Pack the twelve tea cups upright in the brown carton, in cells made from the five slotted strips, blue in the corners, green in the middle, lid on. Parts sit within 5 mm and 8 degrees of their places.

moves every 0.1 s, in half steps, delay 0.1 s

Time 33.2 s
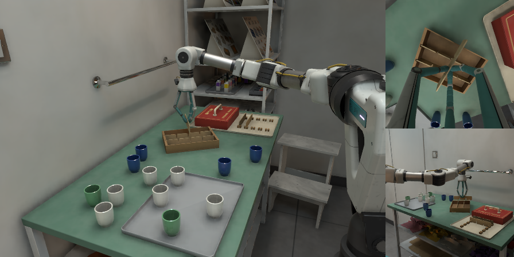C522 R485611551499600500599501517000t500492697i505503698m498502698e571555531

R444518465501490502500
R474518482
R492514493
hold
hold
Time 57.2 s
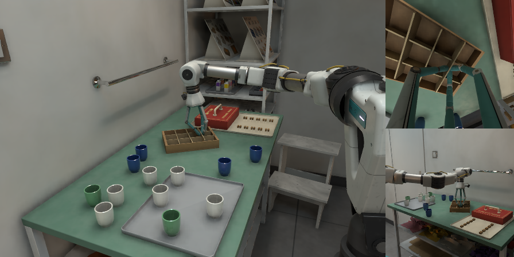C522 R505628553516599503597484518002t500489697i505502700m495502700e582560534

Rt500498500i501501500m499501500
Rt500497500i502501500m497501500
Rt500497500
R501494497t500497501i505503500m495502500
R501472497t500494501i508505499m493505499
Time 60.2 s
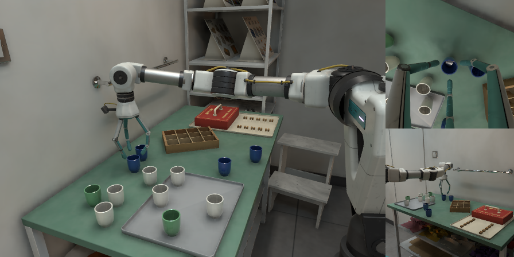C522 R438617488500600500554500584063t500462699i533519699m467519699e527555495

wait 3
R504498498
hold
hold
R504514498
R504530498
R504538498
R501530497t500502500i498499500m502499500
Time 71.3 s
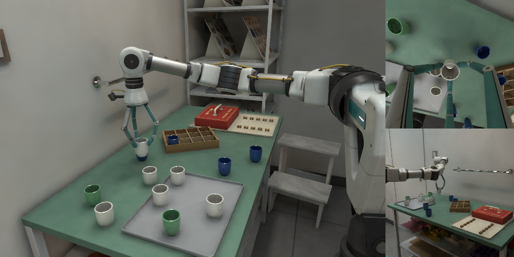C522 R451603485500600500554500584041t500475699i524514699m475514699e537553507

R542496627
R542496627
R542496627
R541498626
R542498627
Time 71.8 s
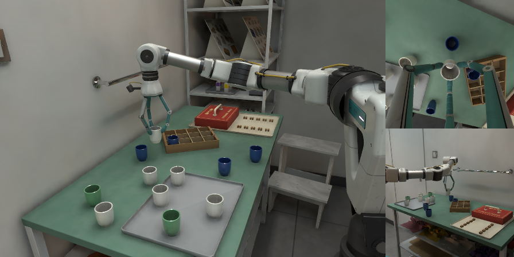C522 R460603513500600500554500584041t500475699i524514699m475514699e548551518

R541500626i482491494m519491494
R542502623
R539508613
R532514587
R522518556
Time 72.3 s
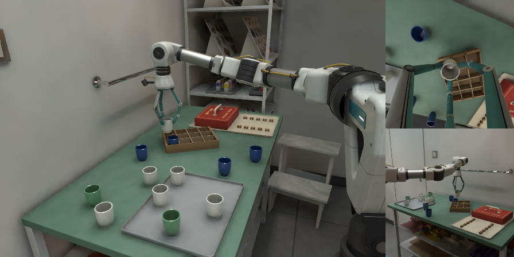C522 R468604540500600499554500584041t500475699i524514699m476515699e555550523

R512518526i481490494m519490494
R505514509
hold
hold
hold
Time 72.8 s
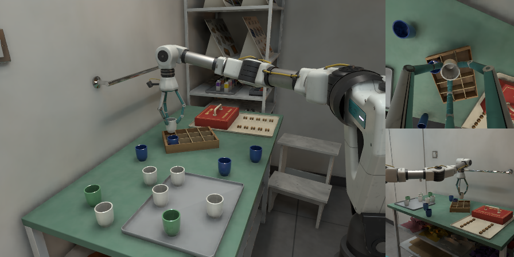C522 R470608546500600500554500584041t500475699i524514699m476515699e556551523

hold
R500516496
R499538494
R499556494
R500562496
R504556498
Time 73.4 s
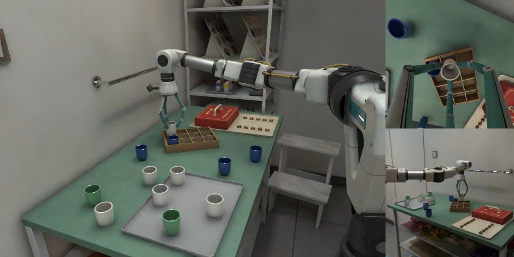C522 R470615545500600500554500584041t500475699i524514699m476515699e556555523

R504546498t500508498i485493496m515493496
R504532498t500503500i495498499m505498499
R503518496t500499500i501500500m499500500
R503508496t500499500i501501500m499501500
Rt500498500i501501500m499501500
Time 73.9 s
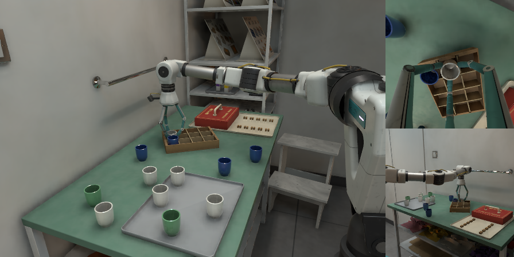C522 R470624546500600500554500584045t500473699i525515699m474515699e557558523

Rt500498500i502501500m498501500
Rt500494500i504503500m496502500
Rt500494500i504502500
Rt500495500
R501492497
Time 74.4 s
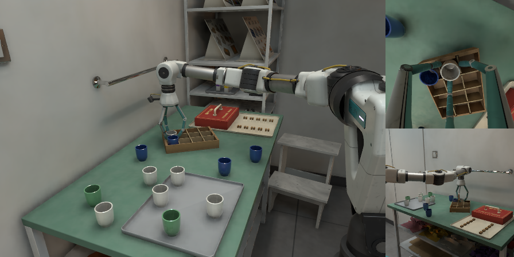C522 R470624546500600500554500584056t500467699i530518699m470518699e557558523

R501472497
R498450492
R480436468
R458438441
R437454414
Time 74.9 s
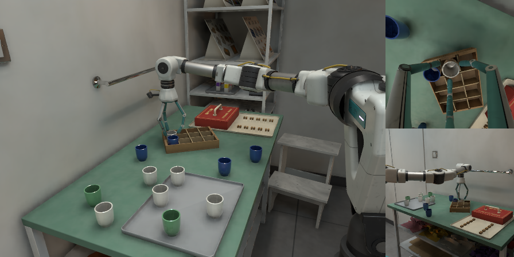C522 R468617543500600500555500584057t500465699i530518699m470518699e554554522

R427470401500500500500
R423484394
R423494394
R424502398
R430508406
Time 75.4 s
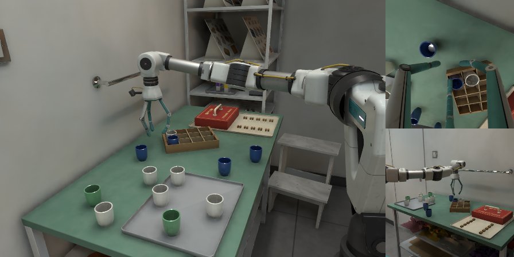C522 R451612522500600500555500584057t500465699i530518699m470518699e538551509

R450516429
R471520455
R488518479
R498514492
hold
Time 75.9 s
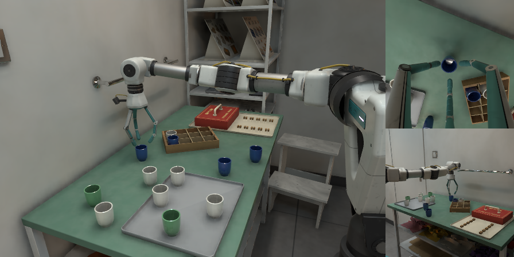C522 R442616511500600500555500584057t500465699i530518699m470518699e531552501

hold
hold
hold
R503514496
R503530496
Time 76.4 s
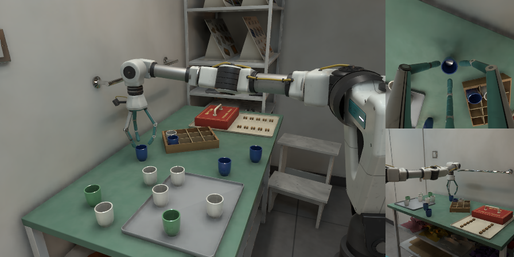C522 R442617511500600500555500584057t500465699i530518699m470518699e532553501

R503538496
R503530496t500502500i498498500m502498500
R503520496t500504500i496497500m504497500
R503512496
Rt500504500i496498500m504498500
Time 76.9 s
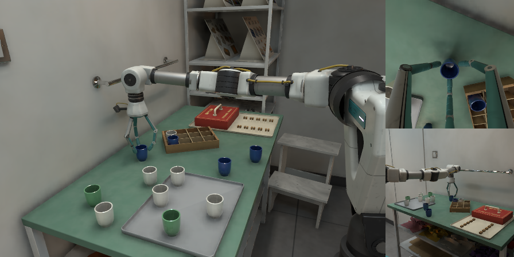C522 R442624511500600500555500584049t500469699i527515699m473515699e532556501

Rt500504500i496498500m504498500
hold
Rt500507498i490494497m510494497
Rt500516495i478487492m522487492
R504492498t500524493i470482488m531482488
R504470500t500523493
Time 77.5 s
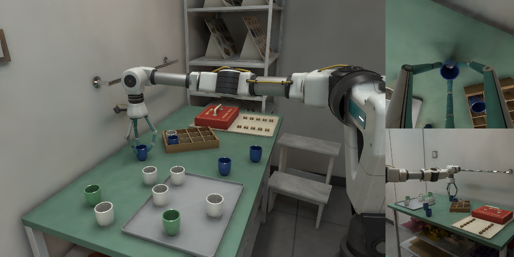C522 R442625511500600500555500584041t500473698i523513699m477514699e532556501

R508442502i471484489m530481488
R521416522m529481488
R540406544m529480488
R557416571
R571438589
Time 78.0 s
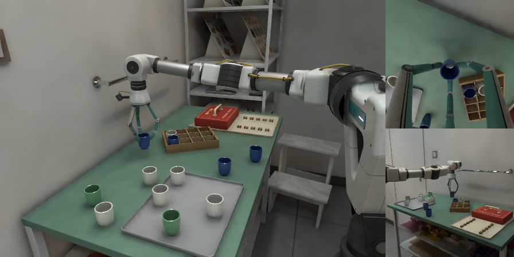C522 R447609518500600500554500584041t500473698i523513699m477514699e536550507

R574456601
R571468609
R562476614
R555484618
R547496618
